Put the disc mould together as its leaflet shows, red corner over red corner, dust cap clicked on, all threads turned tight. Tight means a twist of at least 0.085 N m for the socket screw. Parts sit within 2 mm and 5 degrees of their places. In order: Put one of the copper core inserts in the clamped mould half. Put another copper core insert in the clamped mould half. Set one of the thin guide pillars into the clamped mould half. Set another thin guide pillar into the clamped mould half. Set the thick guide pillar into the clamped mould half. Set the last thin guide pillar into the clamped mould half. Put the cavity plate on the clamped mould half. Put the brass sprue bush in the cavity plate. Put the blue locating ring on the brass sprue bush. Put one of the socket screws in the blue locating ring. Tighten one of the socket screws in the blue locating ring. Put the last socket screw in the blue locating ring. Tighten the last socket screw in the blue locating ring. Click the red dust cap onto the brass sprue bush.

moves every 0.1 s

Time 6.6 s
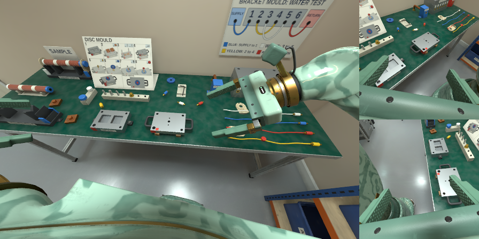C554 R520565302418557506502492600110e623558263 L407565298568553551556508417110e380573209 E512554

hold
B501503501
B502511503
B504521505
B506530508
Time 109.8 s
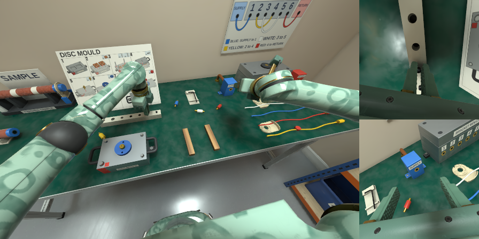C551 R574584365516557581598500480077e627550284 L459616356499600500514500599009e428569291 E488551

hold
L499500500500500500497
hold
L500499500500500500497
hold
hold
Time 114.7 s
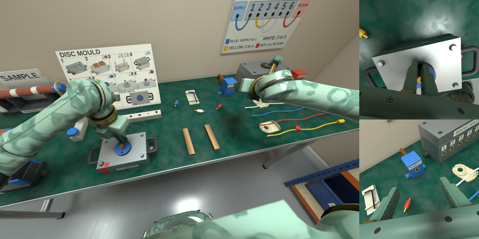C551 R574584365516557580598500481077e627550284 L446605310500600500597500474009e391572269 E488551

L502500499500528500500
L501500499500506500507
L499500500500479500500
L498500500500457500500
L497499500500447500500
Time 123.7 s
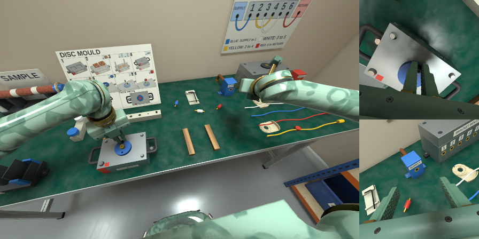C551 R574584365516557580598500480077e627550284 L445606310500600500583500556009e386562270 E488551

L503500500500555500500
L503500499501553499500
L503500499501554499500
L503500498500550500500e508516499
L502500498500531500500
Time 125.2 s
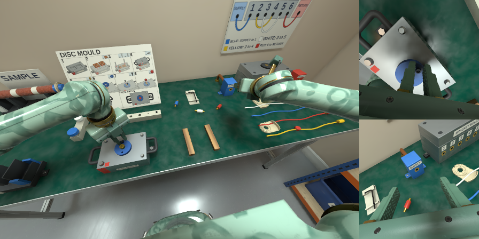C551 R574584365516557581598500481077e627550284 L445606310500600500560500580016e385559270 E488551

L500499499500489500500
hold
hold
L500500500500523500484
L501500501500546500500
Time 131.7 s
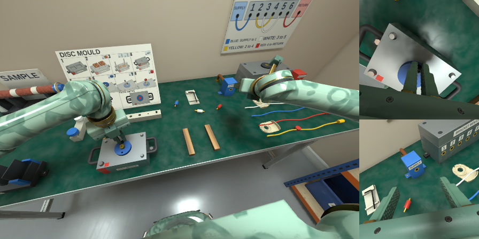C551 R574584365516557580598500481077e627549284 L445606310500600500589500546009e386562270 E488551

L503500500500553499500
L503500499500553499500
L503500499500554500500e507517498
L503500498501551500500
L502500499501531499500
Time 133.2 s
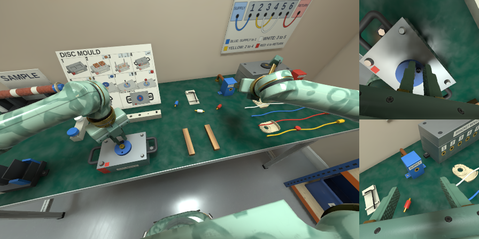C551 R574584365516557581598500480077e627550284 L445606310500600500561500579011e385559270 E488551

L501500500500532500500
L502500501500551500500
L503500500500555500500
L503500500500554500500e507517500
L503500499500553500500
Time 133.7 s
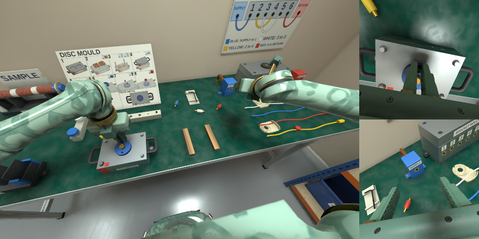C551 R574584365516557580598500481077e627550284 L445606311500600500599500517009e387565270 E488551

L503500498500553499500
L503500498500551499500
L502500498500531499500
L500500499500507500510
L499500499500479500507e498497500
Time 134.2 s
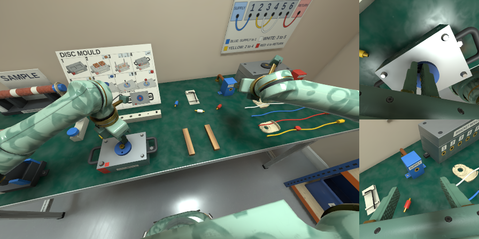C551 R574584365516557581598500481077e627550284 L447606311500600500583500444011e390570270 E488551

L498500500500457500500
L498499501500447500500
L497499500500446500500e494486500
L497499499500446500500
L498499498500446500500
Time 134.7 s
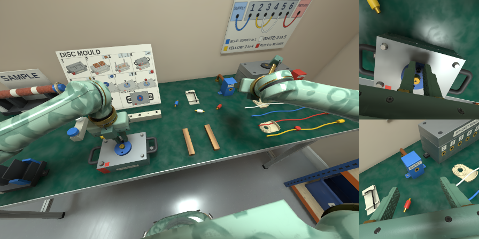C551 R574584365516557581598500480077e627550284 L445606311500600500594500534016e387563270 E488551

L498499498500447500500
L498499498500454500484
L499499499500491500500e500501499
L501499501500532500500
L502499501500551499500
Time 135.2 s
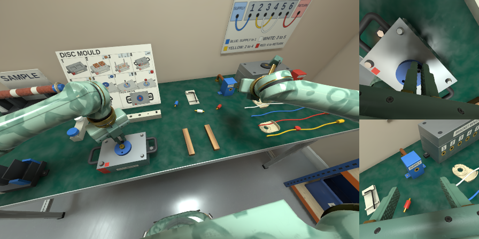C551 R574585365516557581598500480077e627550284 L445606310500600500570500571009e385561270 E488551

L502499501500554499500
L503499500500555500500
L503499500501555500500e507516500
L503500499501554500500
L503500499501550499500
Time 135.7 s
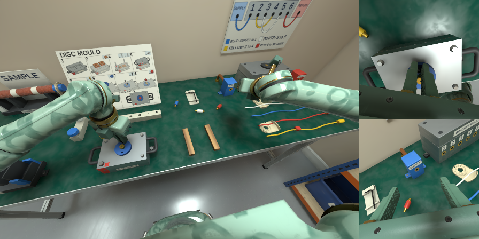C551 R574584365516557580598500481077e627550284 L446606310500600500594500467009e389568270 E488551

L502500499500530499500
L501500499500507500510
L499500500500479500507e498497500
L498500500500457500500
L498499500500447500500
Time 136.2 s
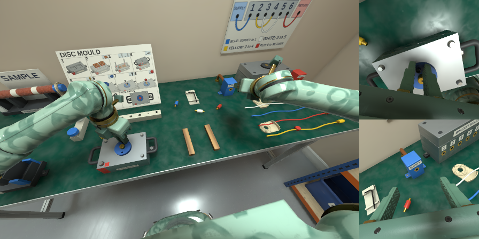C551 R574584365516557581598500481077e627550284 L446606311500600500596500472016e389568270 E488551

L497499500500445500500
L497499500500446500500e494488499
L498499499500447499500
L498499498500446500500
L498499498500449500500
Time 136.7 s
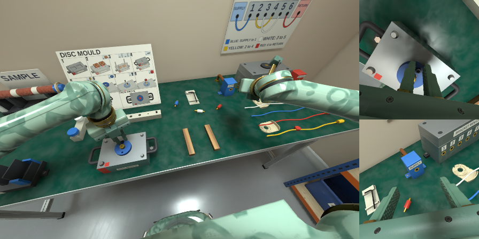C551 R574584365516557581598500480077e627550284 L445606310500600500573500568016e385560270 E488551

L499499498500469500500
hold
L500500499499499500500
hold
L500500500500500500500
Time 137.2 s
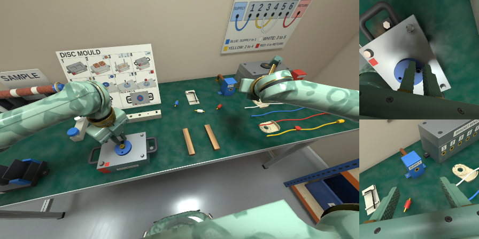C551 R574584365516557581598500481077e627550284 L444606310500600499552501586016e385558270 E488551

hold
L500499499500504500484
L501499500500523500500
L502499501500543500500e504513500
L503499501500552500500
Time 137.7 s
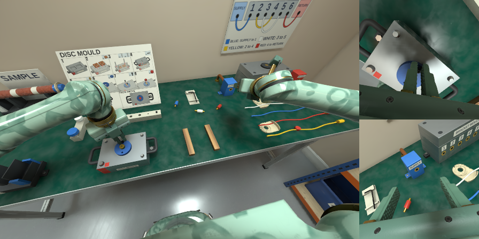C551 R574584365516557580598500481077e627550284 L445606310500600499577501563009e386560270 E488551

L503499500501553499500
L503499500501553499500
L503499499500554500500e507516500
L503500498500554500500
L503500498500550499500
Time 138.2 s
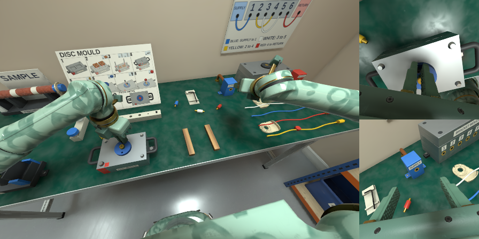C551 R574584365516557580598500481077e627550284 L446606310500600500591500458009e389568270 E488551

L502500498500530499500
L500500499500508500510
L499500499500479500507
L498500500500456500500
L498499500500447500500e494488500
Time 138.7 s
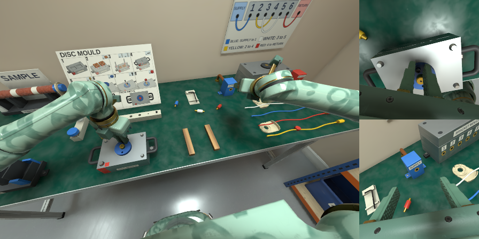C551 R574584365516557581598500480077e627550284 L446606311500600500598500482016e388567270 E488551

L497499500500446500500
L497499500500446500500
L497499499500447500500
L498499498500446500500
L499499498500453500484
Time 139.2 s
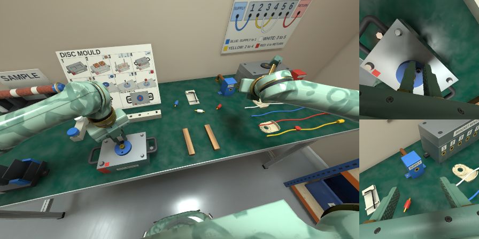C551 R574584365516557581598500480077e627550284 L445606310500600500567500574013e385560270 E488551

L500499499500491500500e500501500
L501499501500532500500
L502499501500552500500
L502499501500555500500
L503499500500555499500
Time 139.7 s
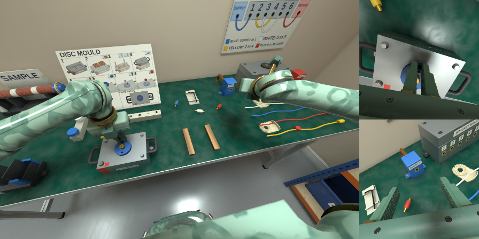C551 R574584365516557581598500481077e627550284 L445606310500600500596501527009e387563270 E488551

L503499500500554499500e507517499
L503499499501554499500
L503499499501550499500
L502499499500531500500
L501499499500506500510
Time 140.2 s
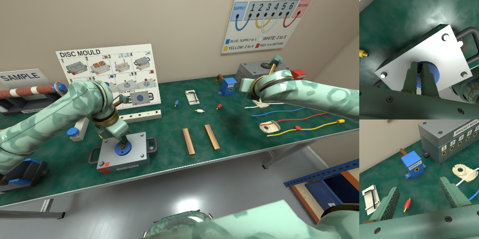C551 R574584365516557581598500480077e627550284 L447606310500600500582500443012e390570270 E488551

L499499500500478500507
L498500500500457500500e495491500
L497500500500448500500
L497499500500447500500
L497499499500446500500
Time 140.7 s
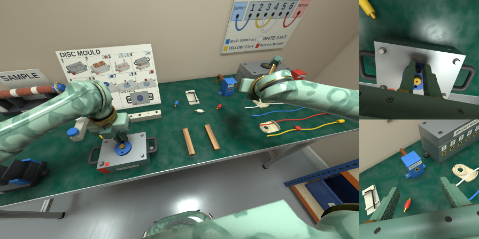C551 R574584365516557581598500481077e627550284 L445606311500600500597500523016e387564270 E488551

L498499498500445500500
L498499498500446500500e495489499
L499500498500454500484
L500500499500491500500
L501500501500532500500
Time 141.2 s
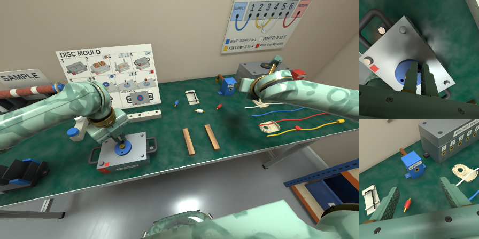C551 R574584365516557581598500480077e627550284 L445606310500600500570500571009e385559270 E488551

L502500501500551500500
L502500501500555500500e506516500
L503500500500555500500
L503500500500554500500
L503500499500554499500
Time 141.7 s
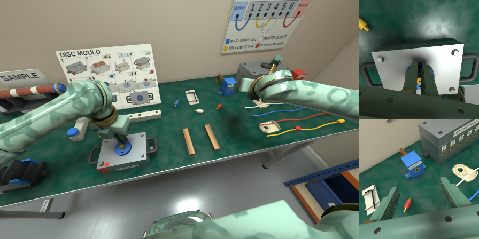C551 R574584365516557581598500481077e627550284 L446606311499600499597500476009e388566270 E488551

L503500499501550499500e507516498
L502500499501530499500
L501500499500507500510
L499500500500479500508
L498499501500457500500
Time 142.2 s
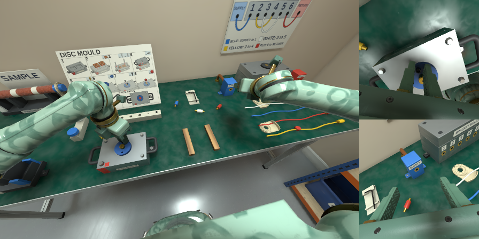C551 R574584365516557581598500480077e627550284 L446606311500600500589500455017e389569270 E488551

L497499500500447500500e494488500
L497499500500446500500
L498499499500447500500
L498499499500446500500
L498499498500446500500
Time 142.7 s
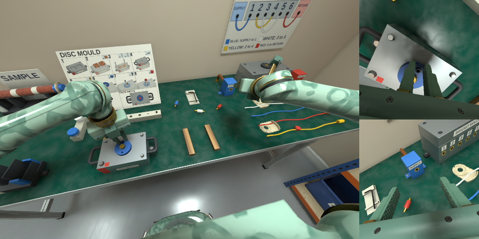C551 R574584365516557581598500480077e627550284 L445606310500600500579500561017e386561270 E488551

L498499498500450500500
L499500498500469500500e498496499
hold
hold
L500499500
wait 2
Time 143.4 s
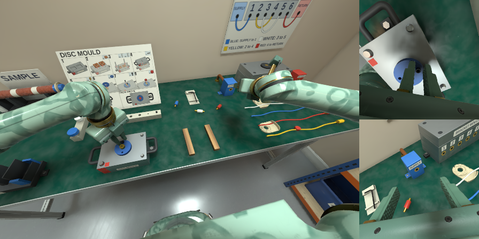C551 R574584365516557581598500481077e627550284 L444606310500600500552500586017e385558270 E488551

L501500500500523500484
L502500501500545500500
L502500501500554500500
L503500501500554500500
L503500500500554499500e506517499
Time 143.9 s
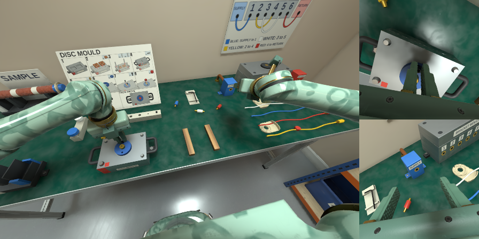C551 R574584365516557581598500481077e627550284 L445606311499600499596501528009e387562270 E488551

L503500499500554499500
L503500499501554499500
L503500498501550499500
L502500498500530500500
L501500499500507500510e502505500
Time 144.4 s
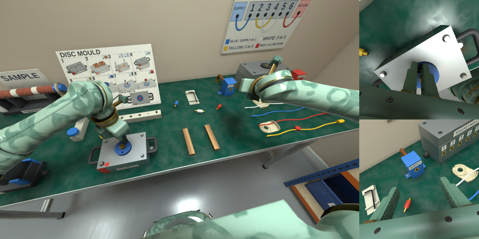C551 R574584365516557581598500481077e627550284 L447606310500600500583500444009e389569270 E488551

L499500500500479500507
L498499500500457500500
L497499500500447500500
L497499500500446500500e494488499
L497499500500446500500
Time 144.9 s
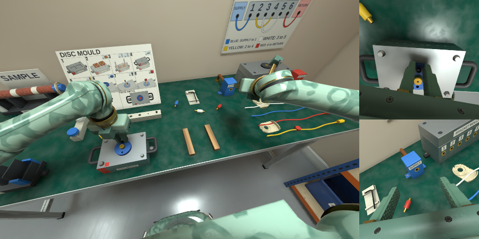C551 R574584365516557581598500480077e627550284 L446606311500600500599500513016e387564270 E488551

L498499499500446500500
L498499498500446500500
L498499498500453500484
L500500499500492500500
L501500501500533500500e503511500
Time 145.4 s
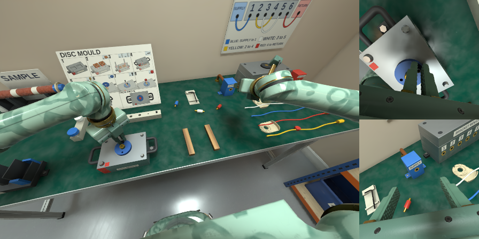C551 R574584365516557581598500480077e627550284 L445606310500600500560500580009e385558270 E488551

L502500501500551500500
L502500501500554500500
L503500500500555500500
L503500500500554500500e507517499
L503500499500554499500
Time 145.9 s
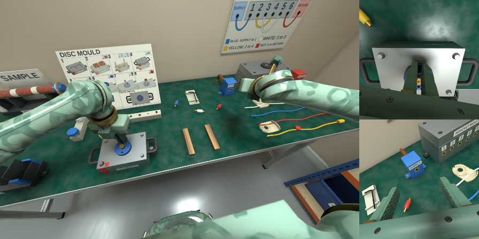C551 R574584365516557581598500480077e627549284 L446606311499600499599501487009e388566270 E488551

L503500498501550499500
L502500499501531499500
L501500499500510500510
L500500500500496500508
hold
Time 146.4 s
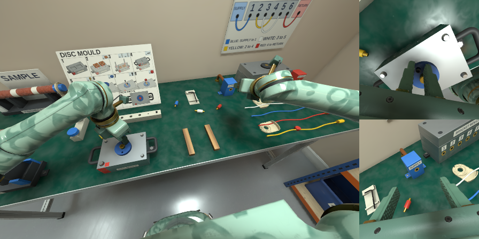C551 R574584365516557581598500480077e627550284 L447606311500600500584500445018e389569270 E488551

hold
L500499499
hold
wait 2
L500499499500494500500
L499499500500477500500
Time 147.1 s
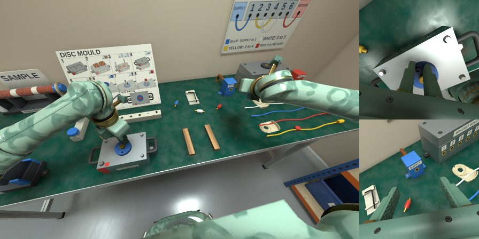C551 R574584365516557581598500481077e627550284 L447606310500600500589500454017e389569270 E488551

L498499500500461500500
L497499500500454500500
L498499500500453500500e496490500
L498499500500453500500
L498500499500460500484
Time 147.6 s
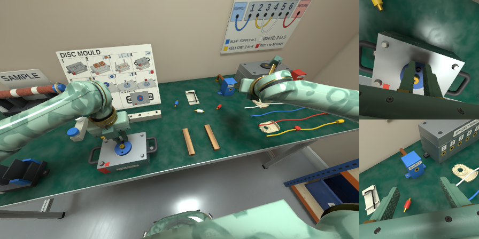C551 R574585365516557581598500480077e627550284 L445606311500600500596500530017e386563270 E488551

L499500499500478500500
L500499499500493500500
L500499500
L500499500500507500500
L501499500500527500500
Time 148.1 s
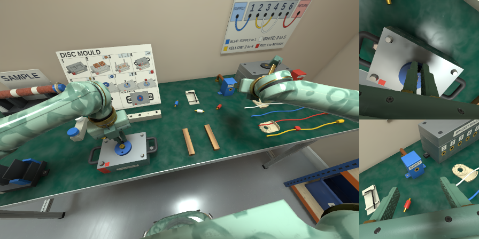C551 R574585365516557581598500481077e627550284 L445606311500600500592500540009e386561270 E488551

L502499500500544500500
L503499500500551500500e506515500
L503499499500545500500
L502499499500526500500
hold
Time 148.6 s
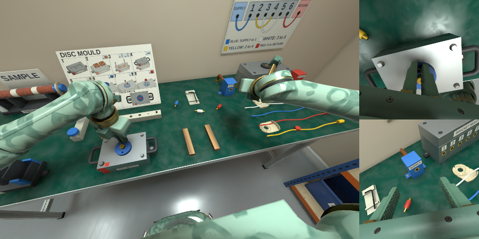C551 R574584365516557581598500481077e627550284 L446606311499600500596501472009e388567270 E488551

L500499500501501499500
hold
hold
L500500499500500500513
hold
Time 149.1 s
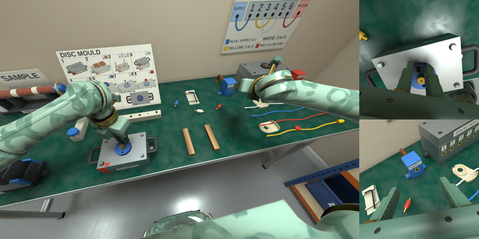C551 R574584365516557581598500480077e627550284 L446606311500600501596500471022e388567270 E488551

hold
L500499500
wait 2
L501490499
L502482502500499500500
L510488518500494500500
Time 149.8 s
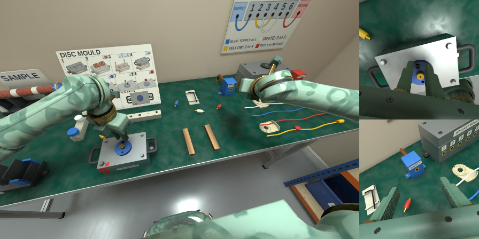C551 R574584365516557581598500480077e627550284 L446602311500600501596500472022e388564271 E488551

L520500536500489500500
L526508547499486500500
L528511551500484500500
L529512552501483500500
L530512553502484500500e555506524
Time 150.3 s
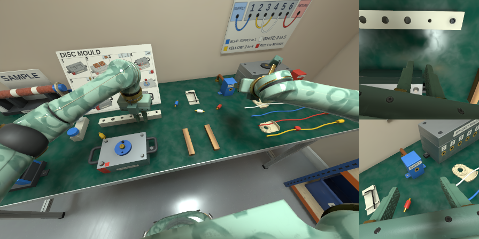C551 R574584365516557581598500480077e627550284 L460606336500600499600500498022e409564286 E488551

L527511549502485500500
L523510541501487500500
L517507530502491500500
L512505520502494500500
L506503511
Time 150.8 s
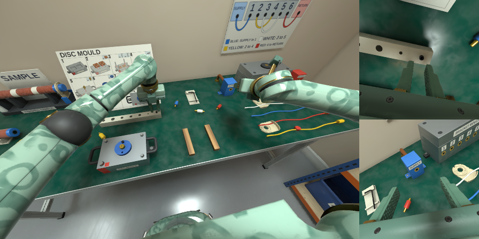C551 R574584365516557581598500480077e627550284 L471610355500600499598500519022e434562294 E488551

hold
hold
L500499500501499500500
hold
hold
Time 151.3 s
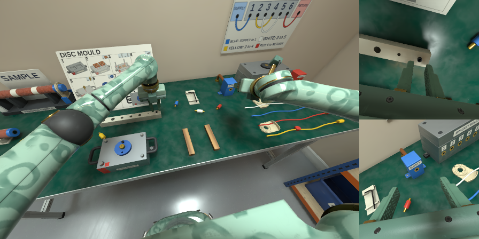C551 R574584365516557581598500481077e627550284 L472611357500600500598500520022e435562294 E488551

L500507499
L500513499
L500513500
L500509500
L499505499
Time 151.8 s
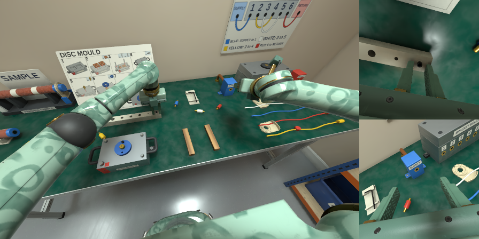C551 R574584365516557581598500480077e627550284 L472616357500600500598500520022e436564293 E488551

hold
hold
hold
L500499500500500501485
hold
hold
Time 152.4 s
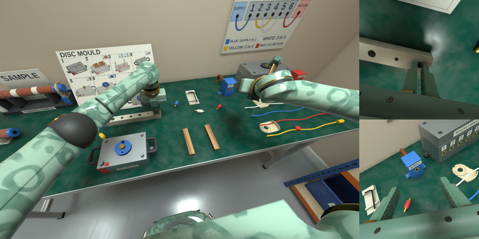C551 R574584365516557581598500480077e627550284 L471616357499600500598501520009e436564293 E488551

hold
hold
L500499499501500500497
hold
L500500499
hold
